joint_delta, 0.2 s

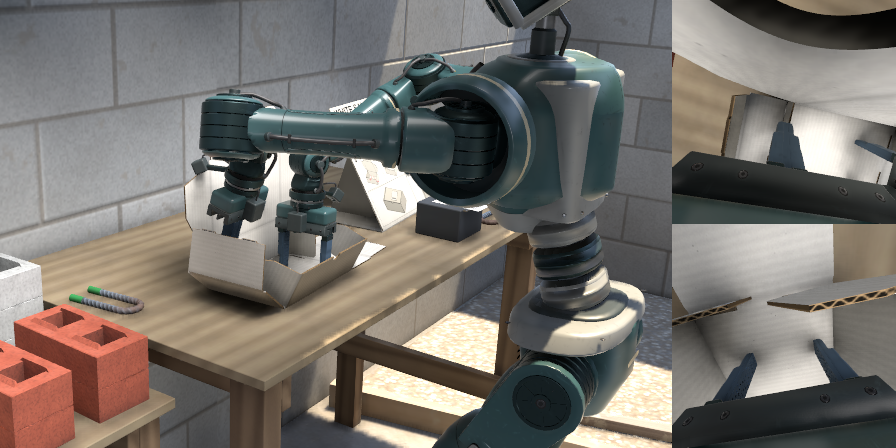R joints 92 14 -120 82 -81 58 -29, 476 -42 796, -1 6 -100, -100 -6 1, 79. L joints 92 33 -107 96 -104 68 -111, 526 135 870, 26 1 -96, 3 -100 0, 0. Torso joints 373. Base. Camera -424 1324 1398, 50 -82 -30, -85 -53 4

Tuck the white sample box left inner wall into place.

R493499500487508505491501 L491497496495495494501501 B500500500
